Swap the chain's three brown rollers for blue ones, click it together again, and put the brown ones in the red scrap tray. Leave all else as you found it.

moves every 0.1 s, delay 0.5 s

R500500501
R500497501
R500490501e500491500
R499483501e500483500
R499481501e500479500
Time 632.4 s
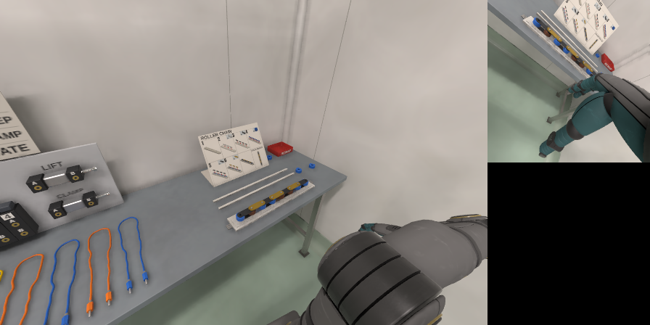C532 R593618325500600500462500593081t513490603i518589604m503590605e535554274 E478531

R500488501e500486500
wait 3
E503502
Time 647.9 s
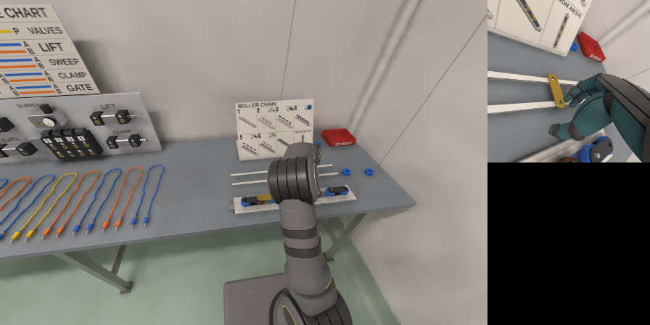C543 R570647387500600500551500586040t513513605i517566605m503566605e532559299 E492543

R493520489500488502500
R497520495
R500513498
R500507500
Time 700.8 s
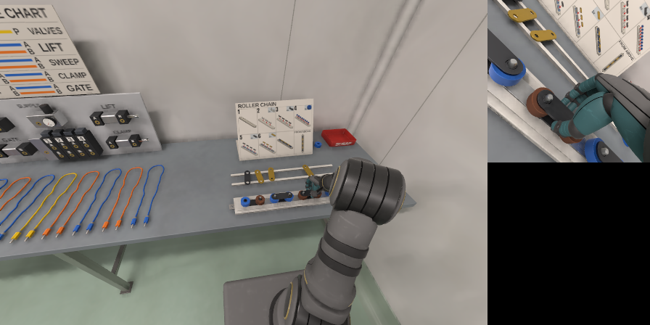C543 R573656369499600500486500599025t512519605i518556606m503557605e549557294 E492543

R500495501
R500493500
R500487500
R500482501500502500500
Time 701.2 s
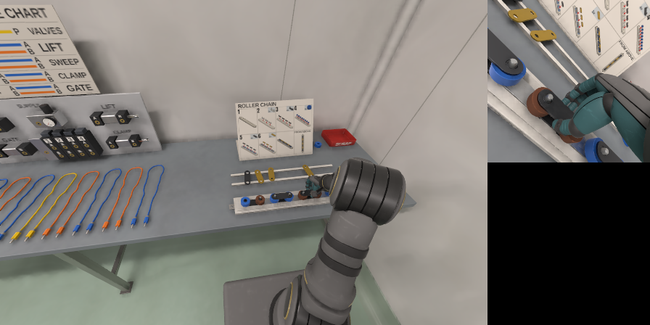C543 R573656369499600500486500599024t512520605i518556606m503557605e549557294 E492543

R499479508500510500500
R498482515499520500500
R497488527499531500500
R496494536499539500500
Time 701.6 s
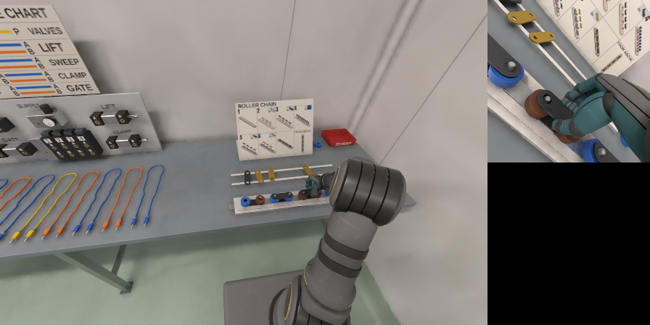C543 R573653369499600500486500599024t513520605i518556606m503557605e548556293 E492543

R495499541500543500500e445520536
R494499542500544499500e429534542
R494498542500545498500t501514497i499489497
R495496541500545498500
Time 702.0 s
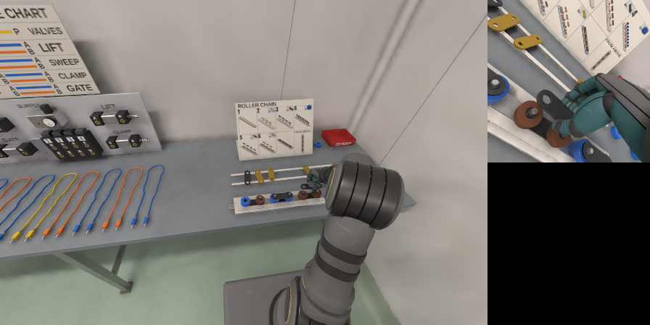C543 R573647373499600500501500600024t513520605i518556606m503557605e545555291 E492543

R495498540500545498500
R495503538501544498500
R494513534500539498500
R496524528500533499500
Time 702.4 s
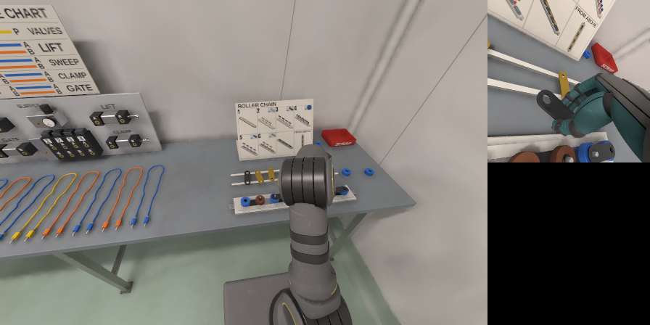C543 R571647386498600499551502586024t513520605i518556606m503557605e529561302 E492543

R498534517500521500500
R499539509
R499533503
R500523501
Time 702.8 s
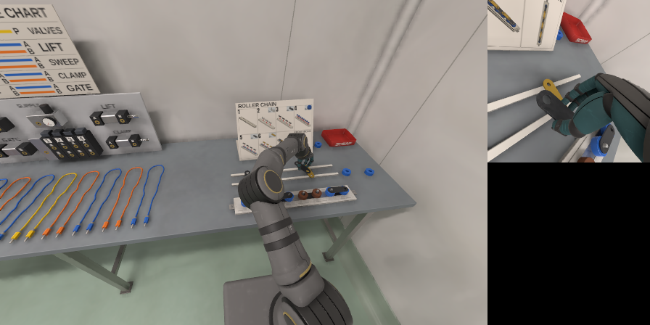C543 R569647402499600500591501542024t512520605i518556606m503557605e512590319 E492543

R501512500
hold
hold
R500500500
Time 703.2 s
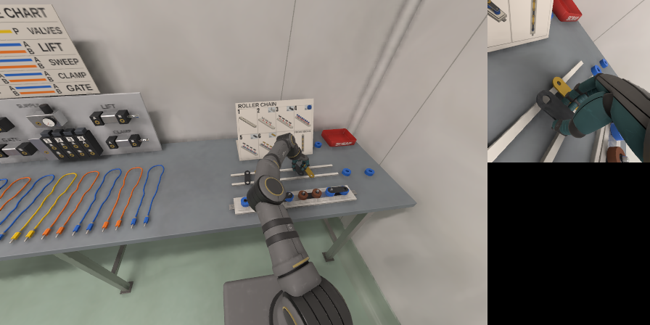C543 R568660407500600499597501524024t512520605i518556606m503557605e517603325 E492543

hold
Rt501511498i499492498m500498500
Rt500504500i500497500m500499500
Rt500499500i500501500m500501500
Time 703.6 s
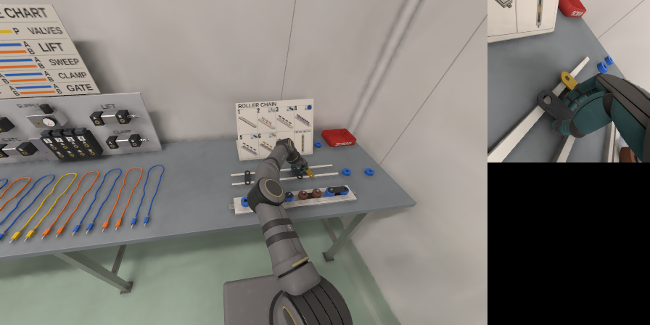C543 R568663407499600500597501524028t512518605i518558606m503558605e516604325 E492543

Rt500499500i500501500m500501500
Rt500498500i500502500m500502500
Rt500498500i500502500m500503500
Rt500495500i500507500m500506500
Rt501495499i500508499m500506500
hold
Rt501499500i500503499
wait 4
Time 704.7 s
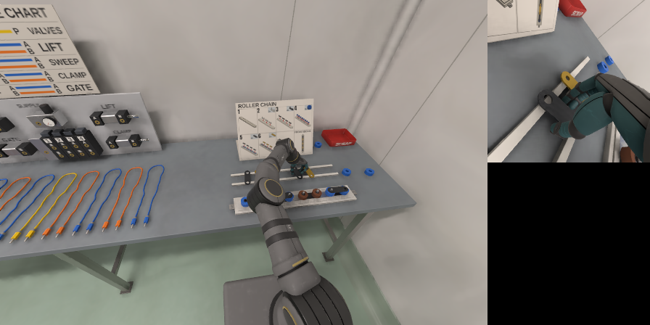C543 R568663407499600500597501524036t512514605i518563606m503563605e516604325 E492543

R501490500t500495500i500505500m500505500
R501478499t500494500i500506500m500506500
R502463495500498500500
R504456489500494500500
R507462481501481500500e482459481
R510475475501467500500
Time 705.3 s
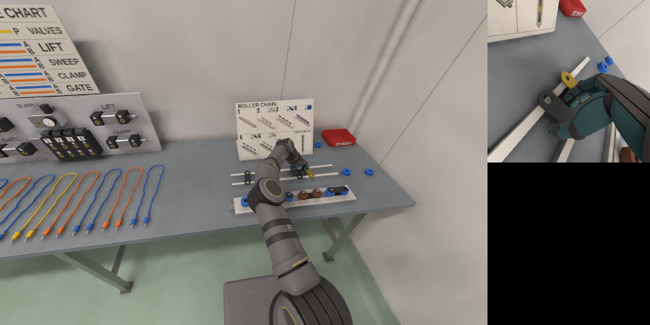C543 R568662407499600500597501524041t513513605i518567605m503566605e517604325 E492543

R512488468500458500500
R514496463500455500500
R514501460499454500500
R514502459500453500500
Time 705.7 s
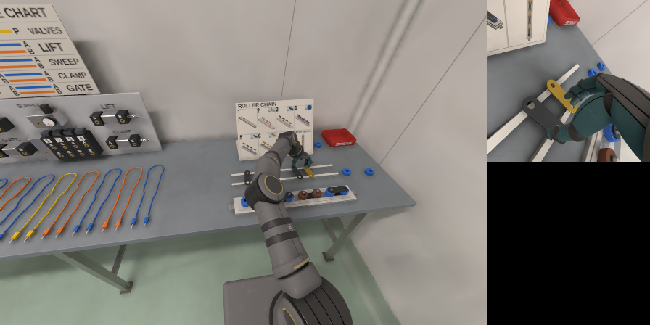C543 R569649404499600500594501533051t513507605i518572605m503571605e513593321 E492543

R514499459500453500500
R514497461501453499500
R513500465501454499500
R511506471501458500500
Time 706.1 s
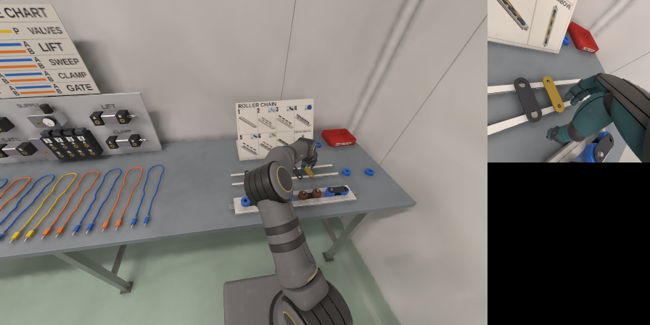C543 R573646393499600500570501572051t513507605i518572605m503571605e515576313 E492543

R509517479501471501500
R506526486500485502500e516508508
R503529493
R501524497
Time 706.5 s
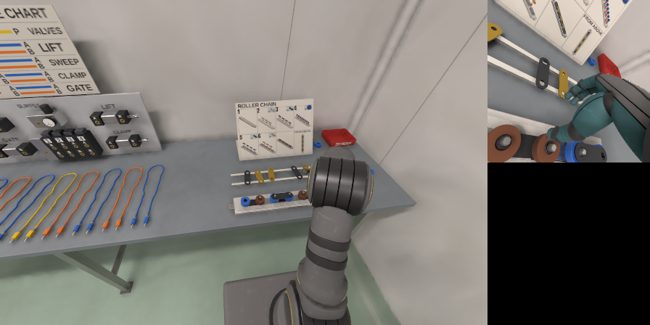C543 R578647378500600499519501598051t513507605i518572605m503571605e540558298 E492543

R501515499500500500500
hold
hold
hold
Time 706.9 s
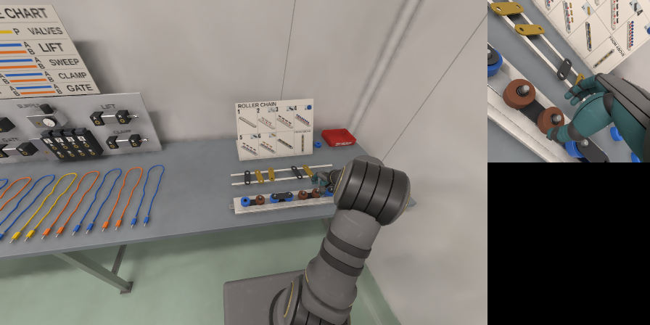C543 R580655371500600500486500599051t513507605i518572605m503571605e552559296 E492543

Rt500502500i500497500m501497500
Rt500504500i500495500m501495500
Ri500495500
Rt500504500i500495500m500495500
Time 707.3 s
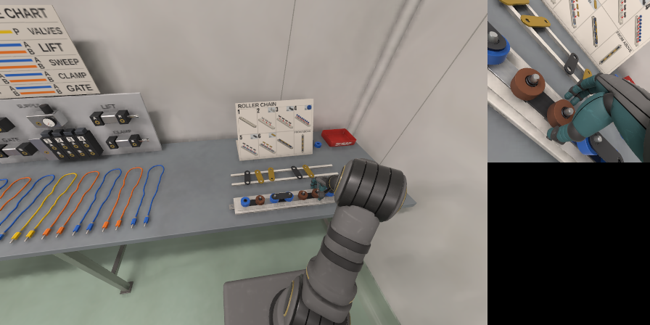C543 R581658371500600500486500599051t513507605i518572605m503571605e553560297 E492543

Rt500504500i500495500m500495500
Rt500504500i500495500m500495500
Rt500504500i500495500m500495500
Rt500504500i500495500m500495500
Rt500501500i499500500m499500500
Rt500506499i500498500m500499500
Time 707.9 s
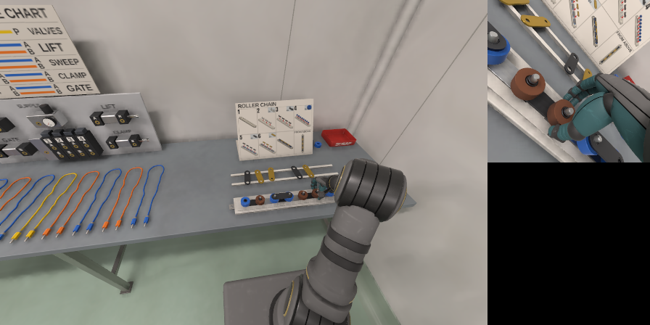C543 R581658371500600500486500599043t513511605i518567605m504566605e553560297 E492543

Rt501512498i499495499m500498499
Rt501515497i500491498m500496498
Rm500495498
Rt500515497i500490498m500494498
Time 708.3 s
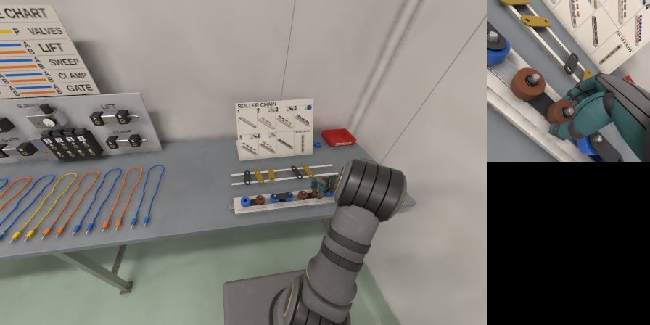C543 R581658371500600500486500599035t513513605i518561605m504561605e553560297 E492543

hold
hold
R500492501
R500485501
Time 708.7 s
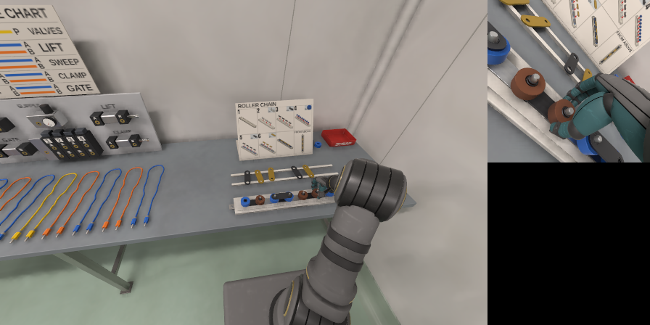C543 R581658370500600500486500599033t513516605i518561605m503561605e553560297 E492543

R500478501
R499475500
R492476499
R484479498
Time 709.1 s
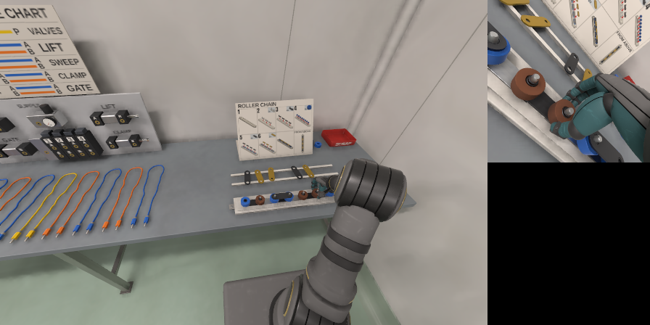C543 R581658370500600500486500599033t513516605i518561605m503561605e553560297 E492543

R480486497
R482493498
R489498499
hold
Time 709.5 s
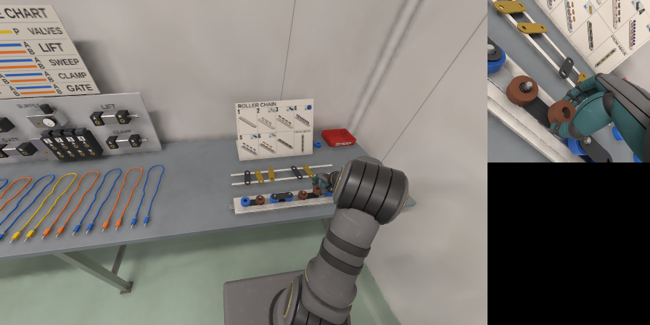C543 R580651371500600500486500599033t512515605i518561605m503561605e550557293 E492543

hold
R500500500
hold
hold
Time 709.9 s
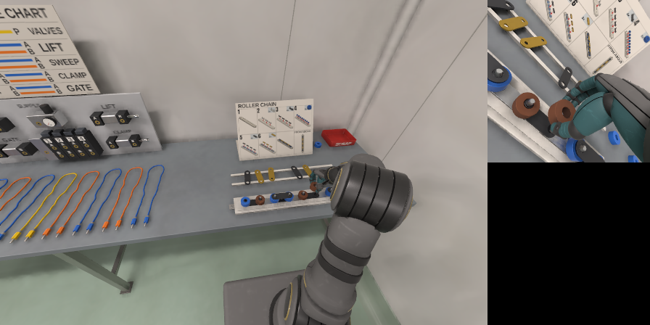C543 R574646370500600500486500599033t512515605i518561605m503561605e547555290 E492543

B501495500
B504487500
B507478500
B510469500
B513460500
B516452500
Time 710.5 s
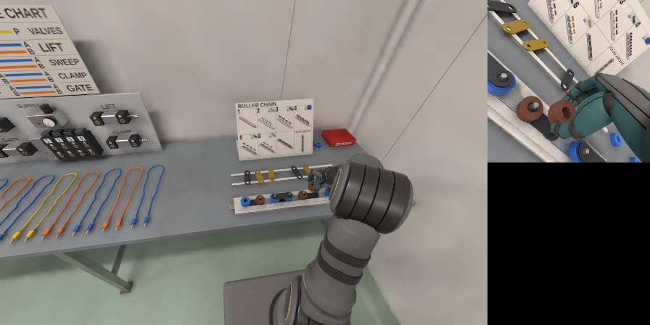C543 R573646370500600500486500599033t512515605i518561605m503561605e547554290 E492543

B517446499
R501500501 B519441499
B520436500
B522433500
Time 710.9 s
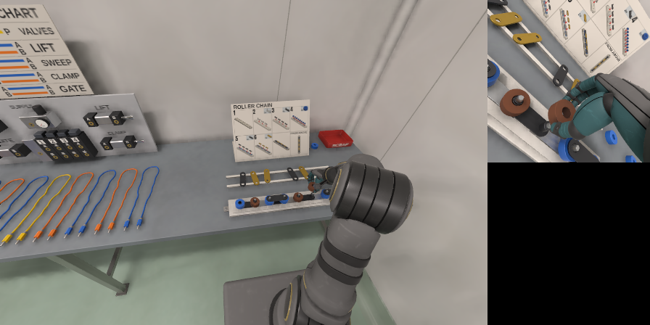C543 R574646370500600500486500599033t512515605i518561605m503561605e549554291 E492543

B522431499
B522431499
B522432500
B521434500
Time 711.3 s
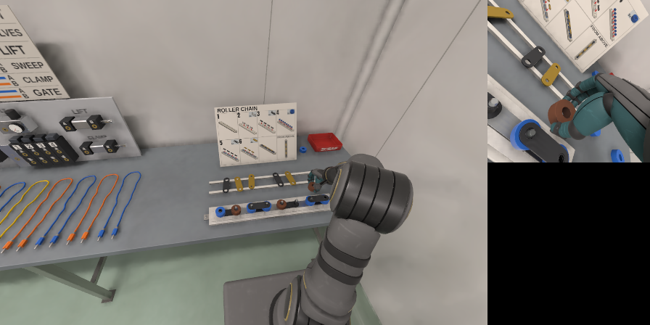C543 R573646370500600500486500599033t512515605i518561605m503561605e547554290 E492543

B520438500
B518443500
Rt502515497i499491498m501494499 B516449500
B514456499
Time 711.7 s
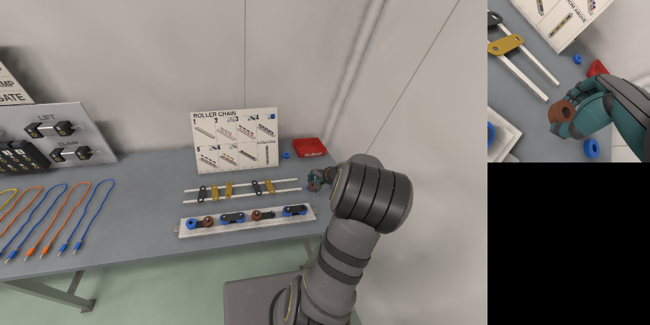C543 R573646369500600500486500599033t512515605i518561605m503561605e547554289 E492543

B512464499
B509473500
B506482500
B503491500
